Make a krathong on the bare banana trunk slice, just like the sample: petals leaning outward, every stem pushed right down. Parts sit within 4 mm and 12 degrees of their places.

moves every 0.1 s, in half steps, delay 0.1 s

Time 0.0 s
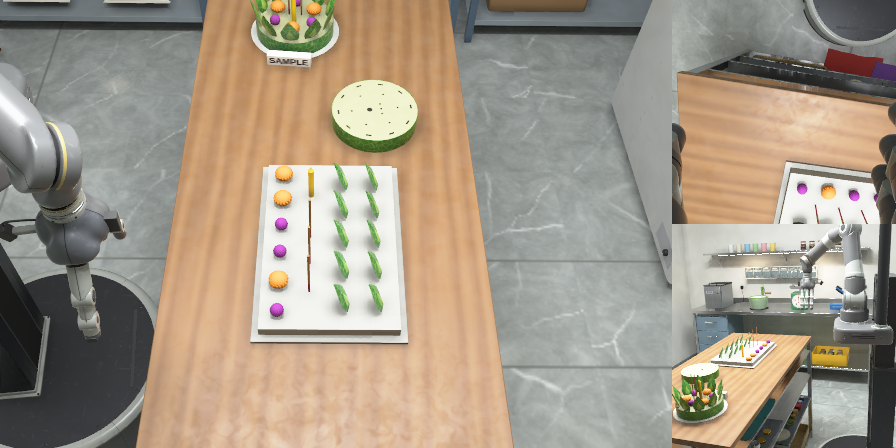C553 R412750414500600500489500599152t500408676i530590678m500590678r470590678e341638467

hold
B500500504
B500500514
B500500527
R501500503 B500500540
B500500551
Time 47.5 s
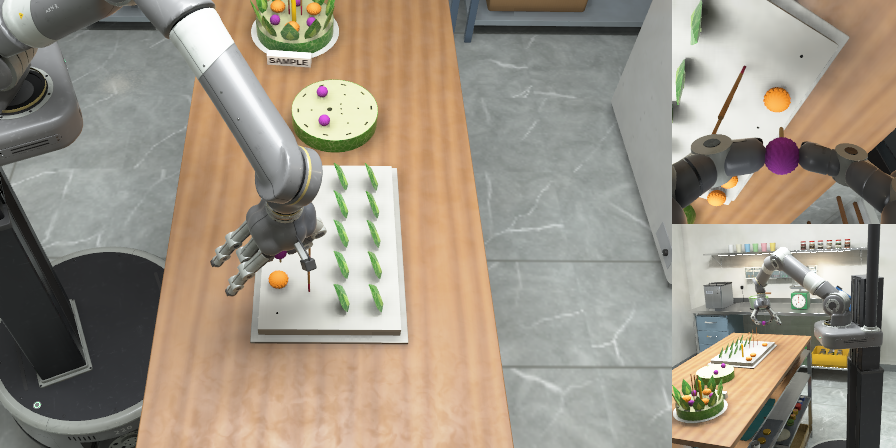C553 R482775450489598515413498451021t500475658i530599674m500520660r470603673e427669507

R530468595501468503500i500497502r500496502
R533478598499466502500t500506498m500491497r500496502
R533486603500464500500t500505498i500498501m500493497
R533492603500464500500t500503499m500495499r500497501
R531500602500466500500i500503499r500501499
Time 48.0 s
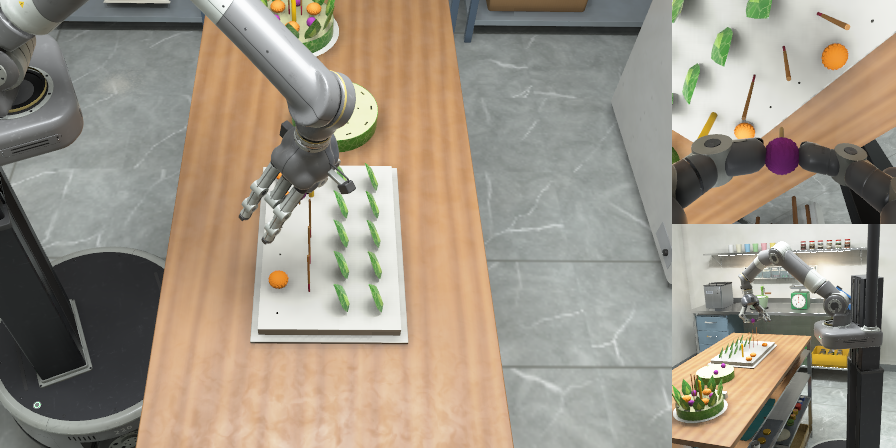C553 R491768477484598511433497426020t500475658i530595676m500520660r470597675e424664521

R533504603502466501500i500505498m500496498r500503498
R532508600500466500500i500506497r500506497
R530514599500466500500i500505497r500505497
R530516599500466500500i500503498m500494498
R532518600500466500500i500499500m500493497r500499500
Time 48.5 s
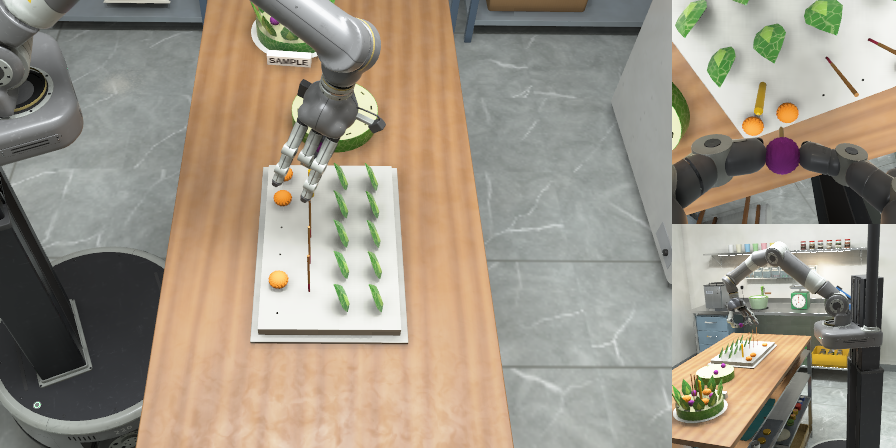C553 R499770505481598504461496408021t500475658i530602673m500520660r470602673e426667533

R532522600500466500500t500504499i500496502m500492497r500496502
R528526598501466498500t500505498i500495502m500492496r500495503
R528528598501466498500i500495502m500491496r500495503
R529528596500466500500r500496502
R531532597500466500500i500498501
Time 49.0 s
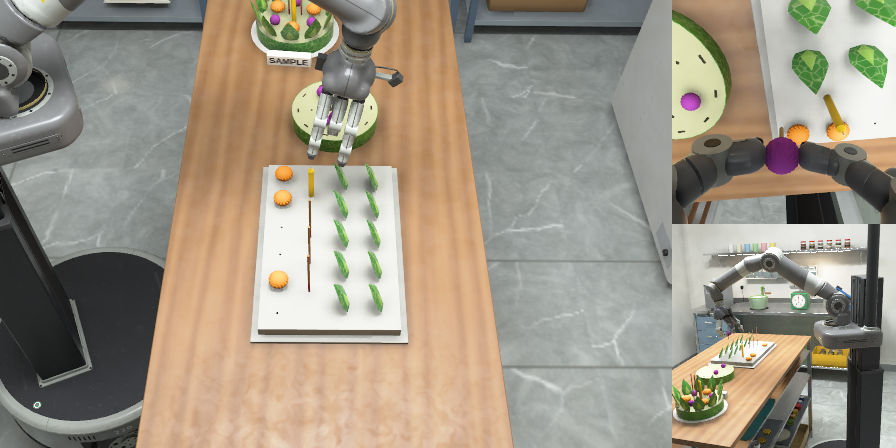C553 R507777532480598498493496400020t500475658i530596675m500519660r470597675e430675544

R530536595501468498500t500506497
R528538594501468498500i500499501
R526540593501468498500
R526548588501470498500
R526552584501472498500
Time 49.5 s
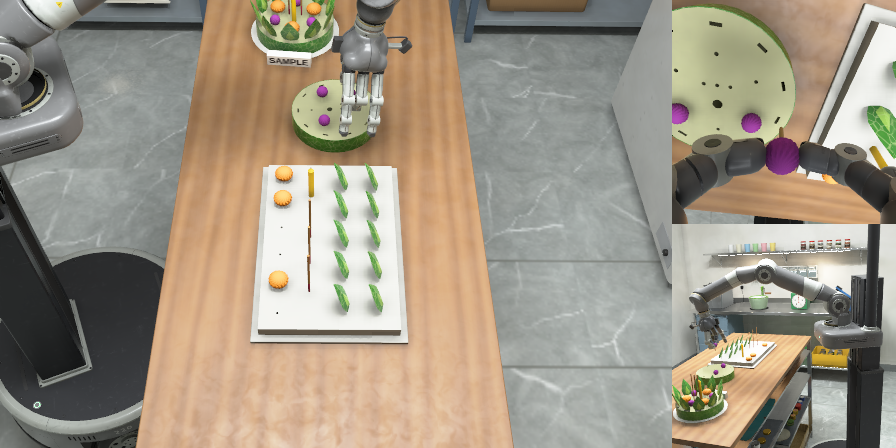C553 R515787558482598492525496403020t500476658i530595676m500520660r470595676e435690554

R522550569501476498500
R516546551501482498500
R510536531501490498500
R505526513501496498500
R501512503t500504498m500492496r500499501
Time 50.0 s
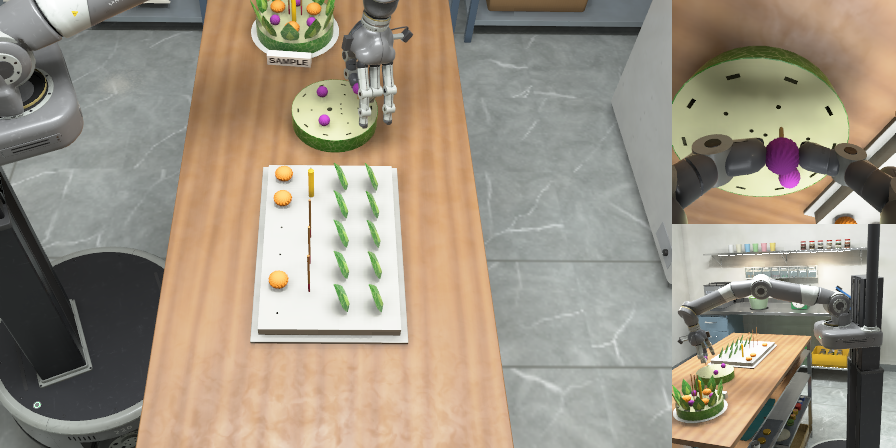C553 R520800573484598488541496409020t500476658i530595676m500520660r470595676e438704559

R500504500t500503499m500495498
R500498500501500498500t500502499i500504498m500496498r500504498
Ri500506497r500506497
Ri500507496r500507496
R500502500i500506497r500506497
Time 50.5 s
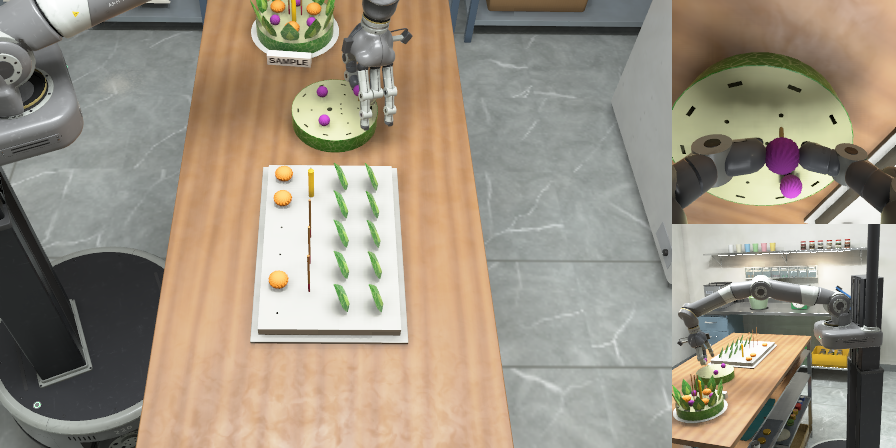C553 R520800573485598489541496409021t500475658i530599674m500520660r470599674e438703559

R501506498
R499510497
R498514499
R498516499
R498514499i500501499r500501499
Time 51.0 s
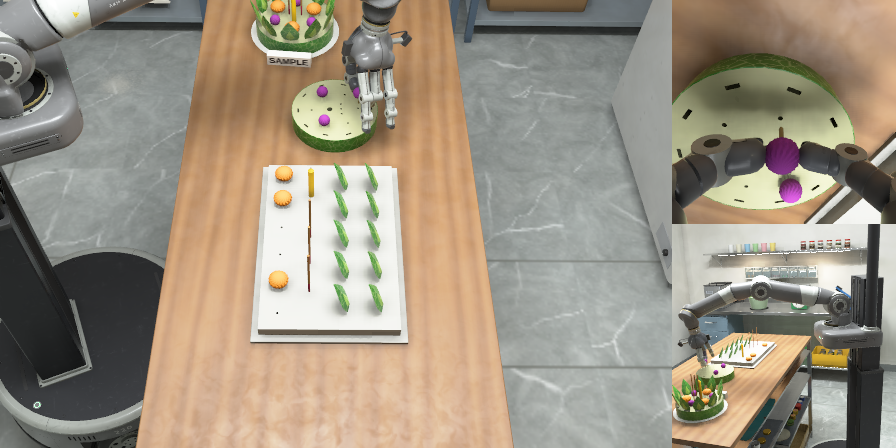C553 R520803573485598489541496409021t500475658i530604672m500520660r470604672e438705559

R498512499
R500510500
R500510500
R501512498
R501514498
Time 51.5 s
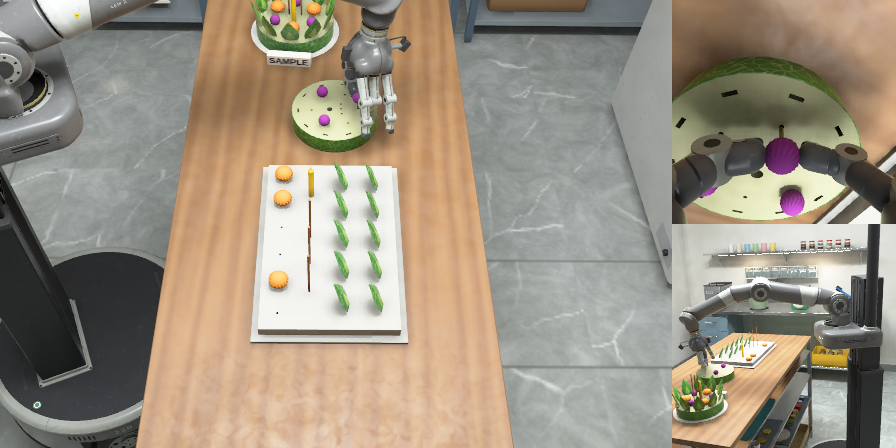C553 R519806572485598489541496409021t500475658i530605671m500520660r470605671e439706559

R500516500
R500518500
R500518500
R500516500
R500510500
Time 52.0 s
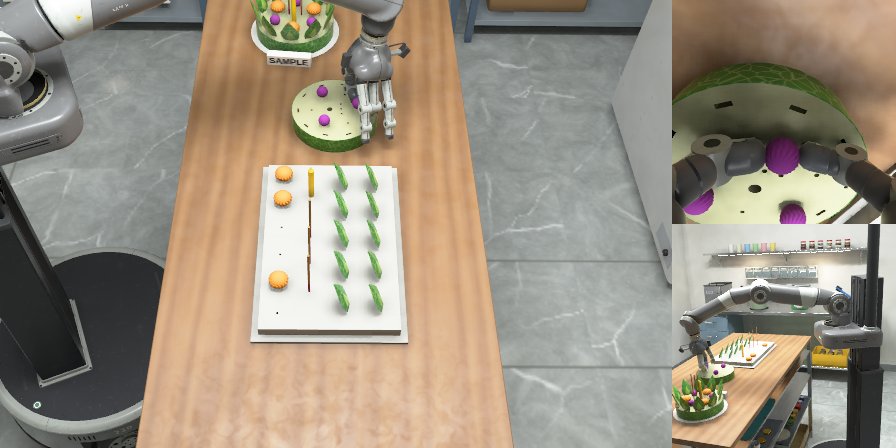C553 R519811572485598489541496409021t500475658i530605671m500520660r470605671e440709559

Rm500495498
Rt500503500i500498502m500494498r500498501
Ri500495503m500493497r500495503
Ri500496502m500494498
Rt500501500i500500499m500498499r500501500
Rt500499500i500504498m500501500r500504498
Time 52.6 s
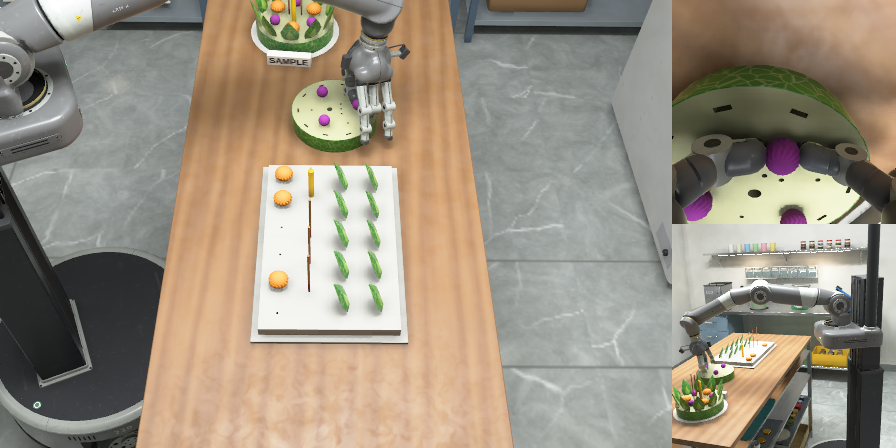C553 R519811573485598489541496409021t500476657i530601673m500520660r470601673e440709559

Rt500497500i500504498m500502500
R500502500t500496500m500503500
Rt500495501m500504500
R498502499t500493501i500510494m500507500r500510494
Rt500493502i500514491r500515490
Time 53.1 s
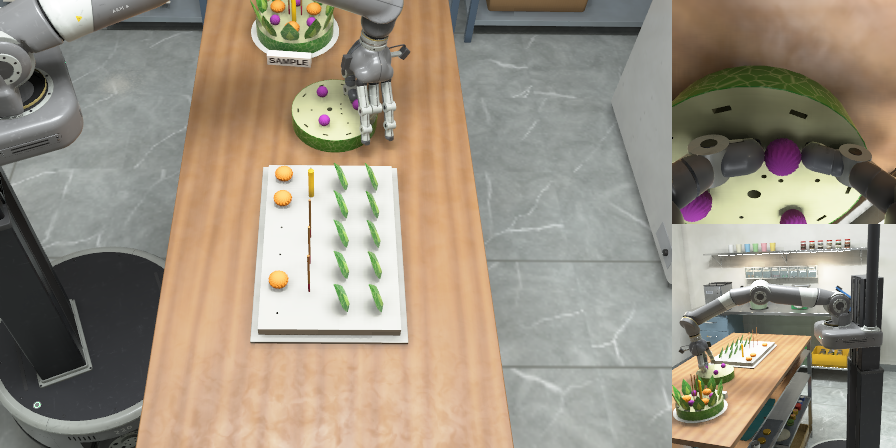C553 R520811572485598489541496409028t500473657i530605671m500524660r470605671e440709559

Ri500514490m500503500r500515489
Rt500495502i500510492r500510492
Ri500507494r500506495
Rt500496502r500504497
R499500502i500503498
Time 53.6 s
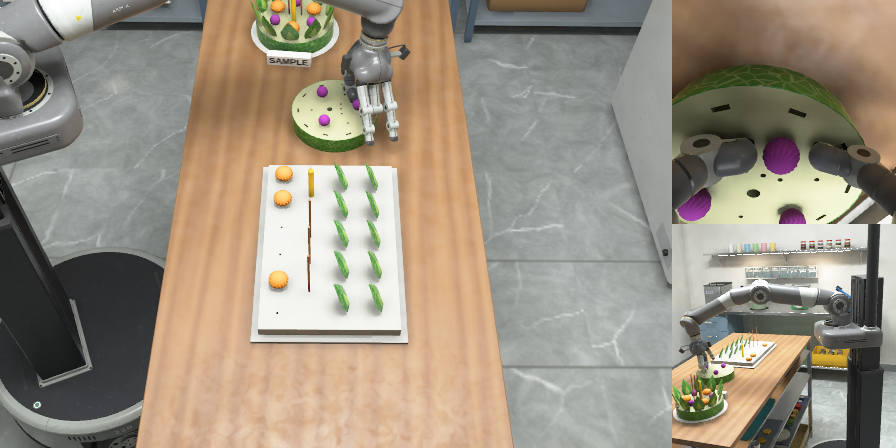C553 R520811572485598489541496409036t500468657i530622659m500528660r470623659e440709559

R499490502t500497503r500501499
R498478499
R496454494497504501500t500502500
R491434487499514502500t500504499
R476428470499532502500
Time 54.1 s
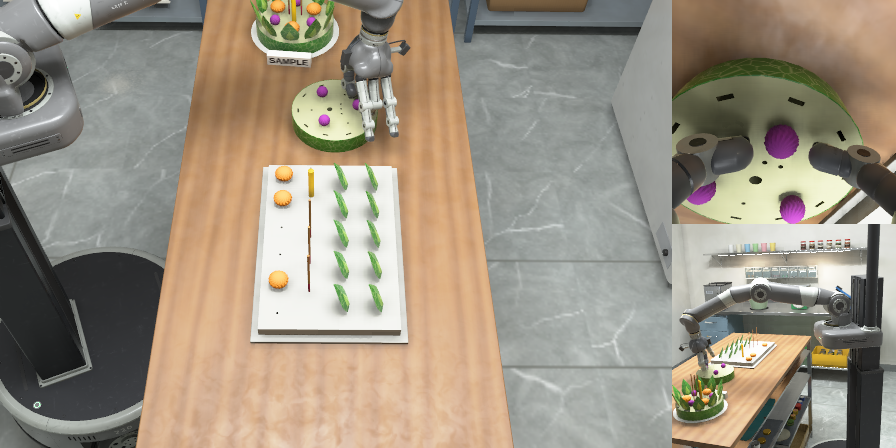C553 R519804572485598489539495408038t500466659i530625657m500528660r470624657e438702559

R462430452500548504500t500498499m500505500
R451444438501562507500t500496499
R446460430500570509500
R443474426500574509500t500498500
R443484428502574510500
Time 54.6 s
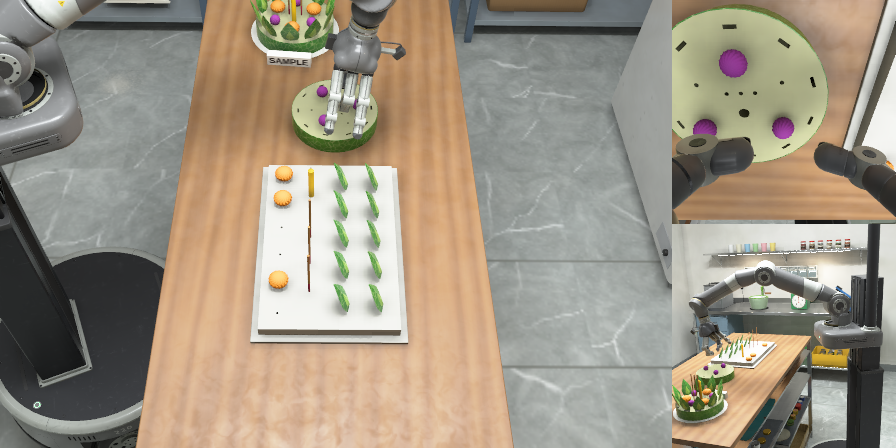C553 R507789557477597500486497401044t500465658i530625657m500533660r470624657e431681552

R441494427503574508500
R441502427504574506500
R441510427506574507500
R443516428506572507500
R443526428505570504500
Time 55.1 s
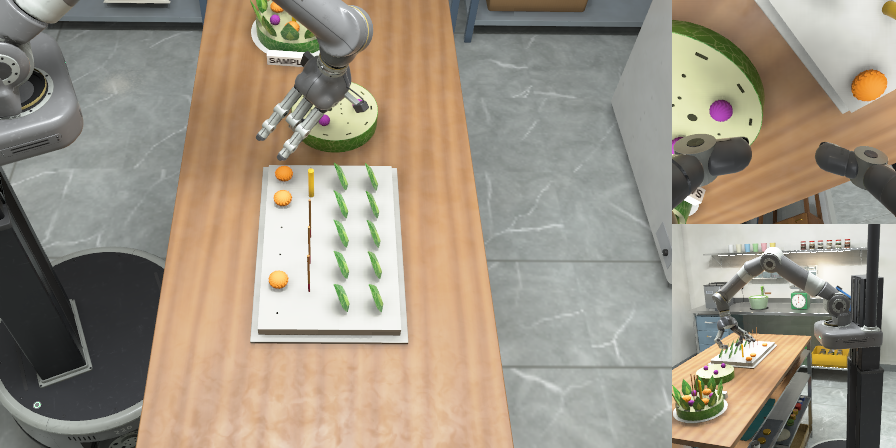C553 R491789537479595521424498435045t500464658i530625657m500533660r470624657e425669544

R445534433505568502500e487476466
R454542446504556502500
R467544461504538502500
R483538479502520501500
R493528492500508500500
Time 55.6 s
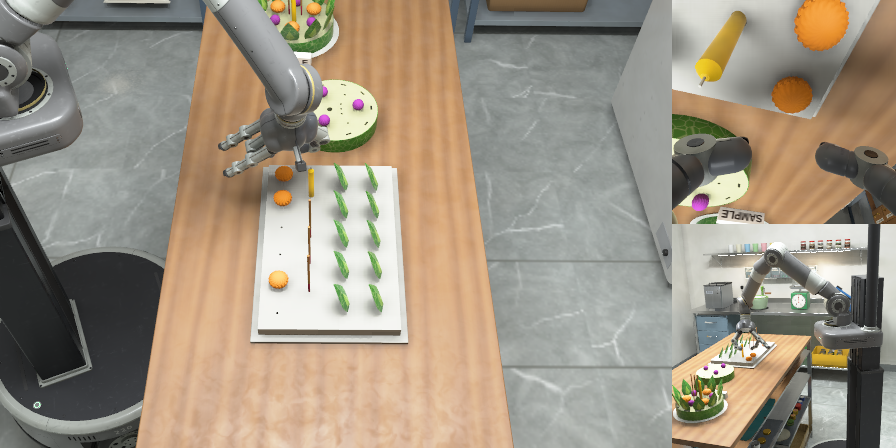C553 R479800523491594534402498481045t500464658i530625657m500533660r470624657e425667537

R497514497
R498504499
hold
hold
R500510500
R500520500
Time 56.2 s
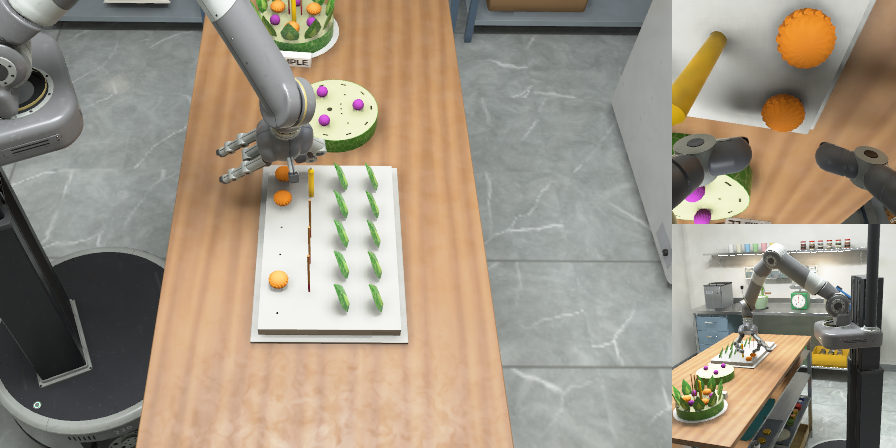C553 R479803522492594533402498482045t500464658i530625657m500533660r470624657e426668537

R499536502
R497546501
R497540501497502501500
R500524500
R500512500500500500500
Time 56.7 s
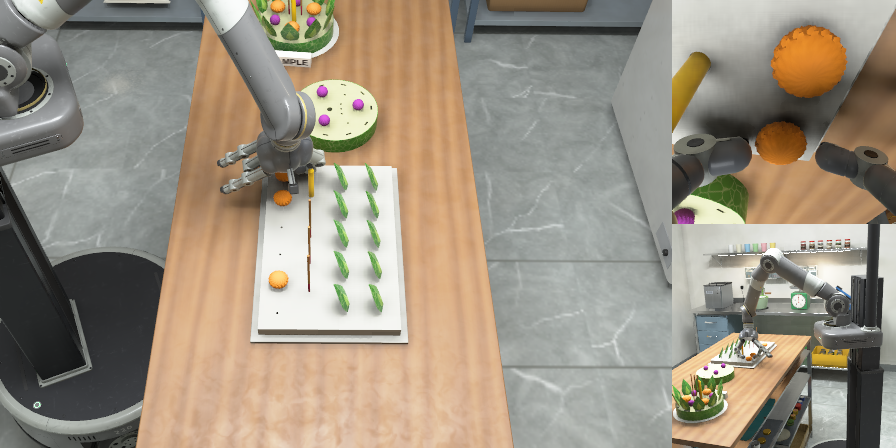C553 R478812523491594533402497483045t500464658i530625657m500533660r470624657e430674538

R500506500
hold
hold
hold
Rt500507500m500495500
hold
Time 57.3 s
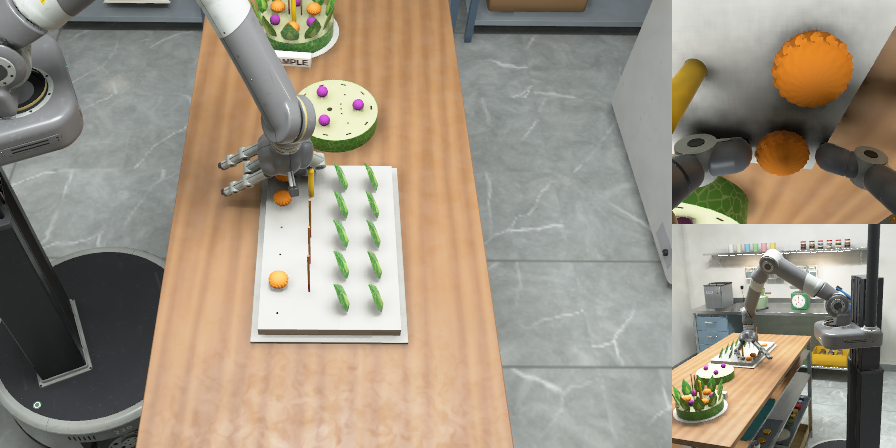C553 R478813523491594533402497483045t500465657i530625657m500533660r470624657e431674537

Rm500495500
Rt500504500m500495500
Rt500498500m500495500
Rt500498500m500499500
Rt500500499i500499501m500497498r500498502
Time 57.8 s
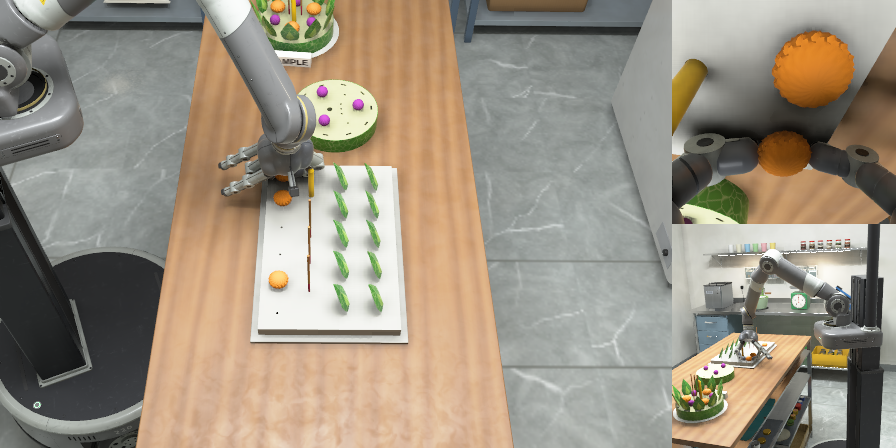C553 R478813523491594533402497483033t500470657i530625657m500527660r470624657e431674537

Rt500504499i500495504m500495497r500493506
Rt500505499i500492507m500493497
Rt500505499i500492506r500492506
R500496500t500505499i500492506m500492498r500492506
R500486500t500504499i500492506m500495499r500492506
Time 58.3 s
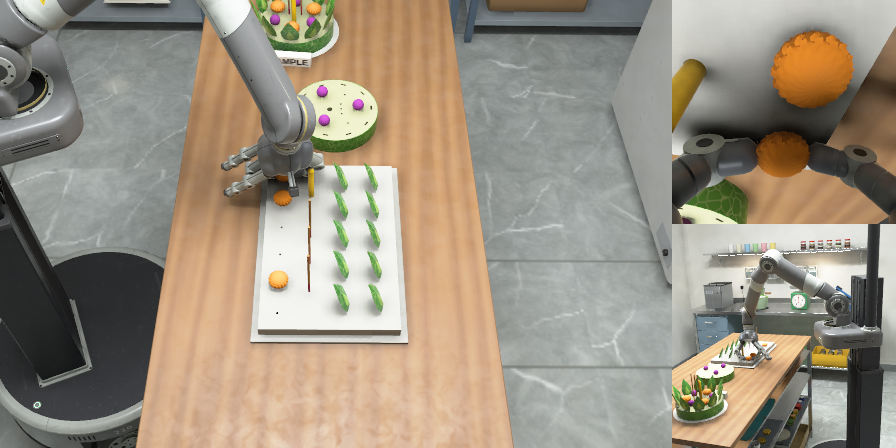C553 R478813523491594533402497483031t500470657i530616664m500526659r470616664e431674537

R500476500t500502500i500492505m500497500r500492505
R500466500i500493504m500497499r500493504
R500466500i500497502
R500472500i500496502r500496502
R500484500
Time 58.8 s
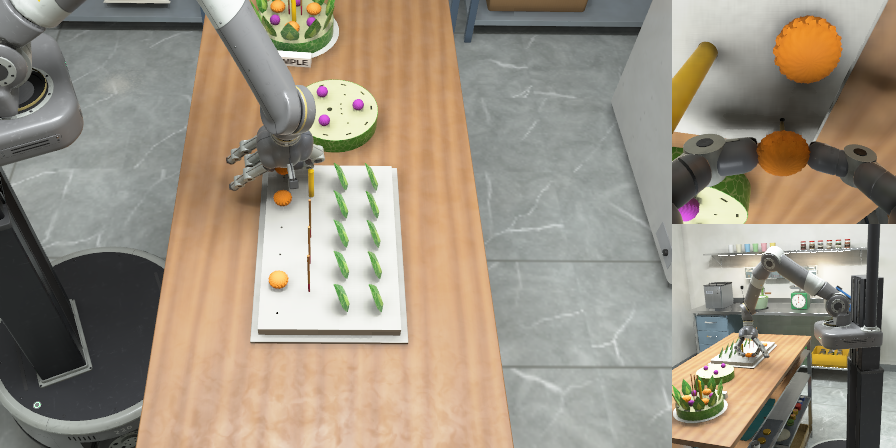C553 R478806523491594533402497483032t500470658i530607670m500526660r470606671e427669538

R500494500i500498501r500499501
R500498500
hold
hold
R500490500
R502478501500498500500
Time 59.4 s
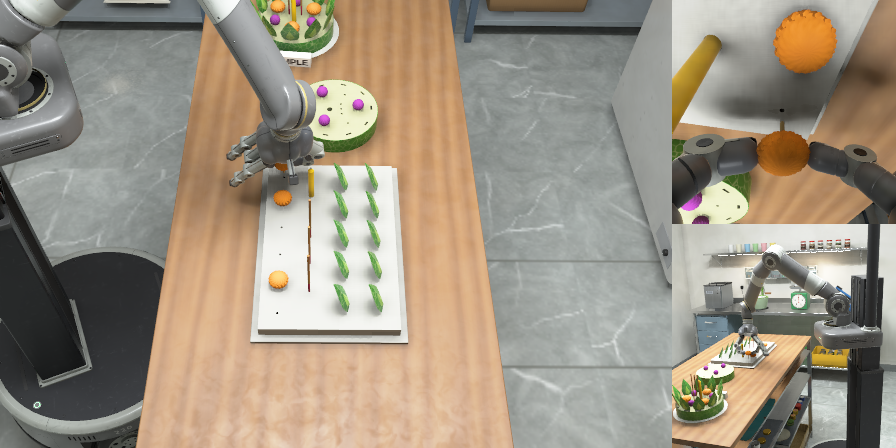C553 R478804523491594533402497483032t500470658i530605671m500526660r470605672e426668538

R506458507500490500500
R513444515500480500500
R527438528500462500500t500503499
R539442540500446500500i500498501m500495498r500498501
R546456549499434502500t500504498i500495503m500494498r500496502
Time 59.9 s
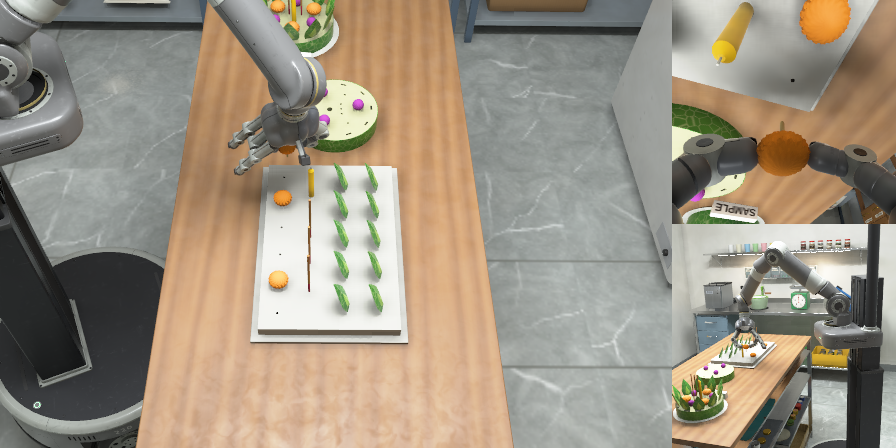C553 R482791527485594530408497462032t500470658i530605671m500526660r470604672e423665539

R549470553499430502500i500494503r500495502
R550484553499428502500t500505498i500494503m500493497r500495503
R550492553500428500500i500495502m500492497r500495502
R550500555500428500500i500496502r500495502
R547506556500430500500t500506498m500491497
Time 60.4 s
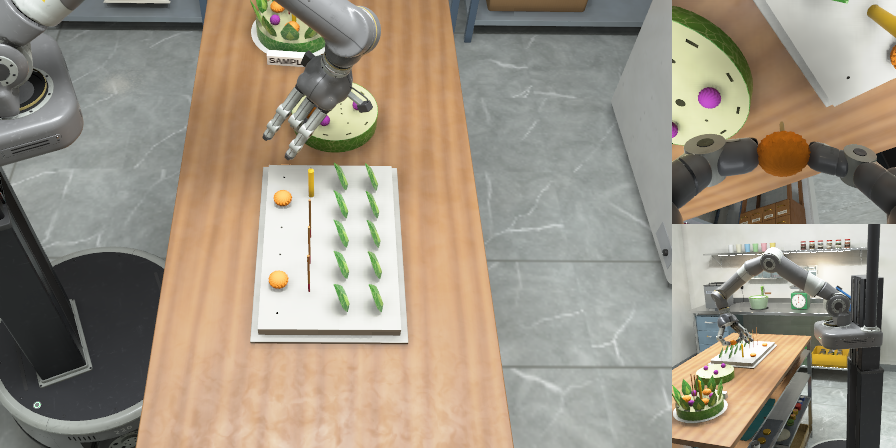C553 R496784541469594513452496412031t500471657i530597675m500526660r470597675e430676544

R548516554500430500500i500498501
R546522554501430498500
R546530554499430497500
R543538550499434497500
R535546540500446500500
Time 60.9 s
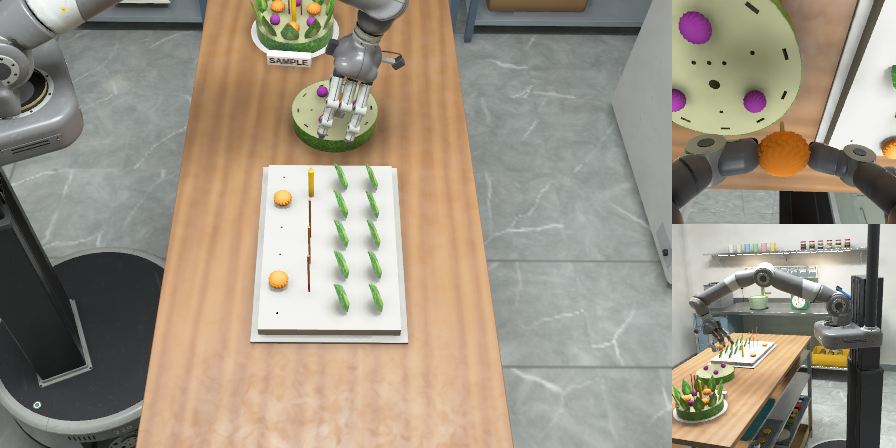C553 R508790555468594490518496402031t500471657i530595676m500526660r470595676e438695552

R524548529500462500500
R514540513501480498500
R506526507501492498500
R501512503
Rt500504499i500499500m500494498
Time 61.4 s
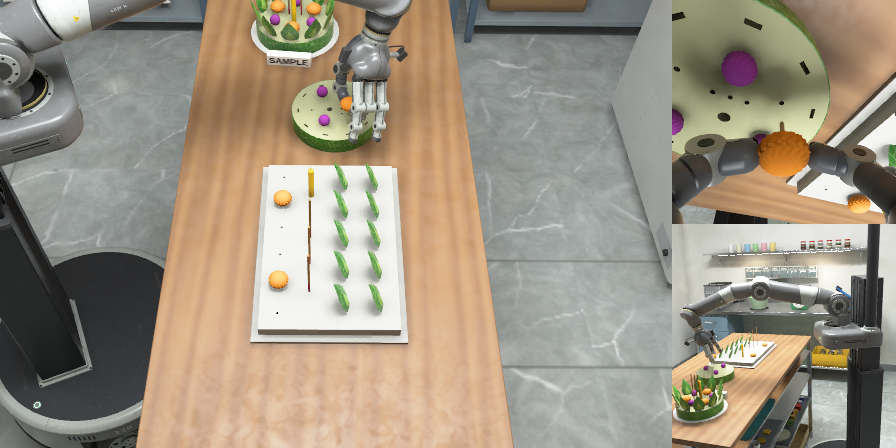C553 R513800561472594482543496410031t500471657i530595676m500526660r470595676e440705555

R500500500501502498500t500502499i500502499m500496499r500502499
Ri500506497r500505498
Ri500508497r500507497
Ri500507497r500507497
R500508500498498499500
